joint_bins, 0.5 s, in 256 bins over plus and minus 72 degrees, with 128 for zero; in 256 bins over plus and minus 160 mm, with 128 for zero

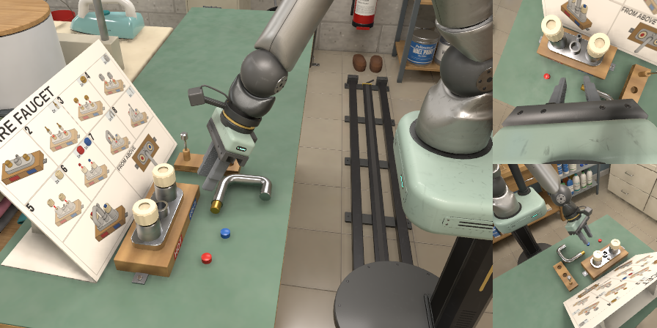R joints -18 25 9 122 -39 6 38, 515 233 118, 44 21 -87, 44 -90 0, 33. Torso joints 512. Camera 334 832 644, 14 -77 -62, -99 -17 -1

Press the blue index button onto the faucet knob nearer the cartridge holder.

72 132 72 143 140 98 132 77 128
